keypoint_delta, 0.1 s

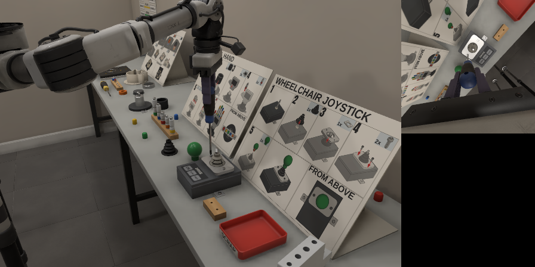R 10 302 855, 0 100 0, -30 0 -95, 31. Base. Camera 541, -2 43 90, 100 4 0

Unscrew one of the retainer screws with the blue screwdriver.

R500500500515500482484500520
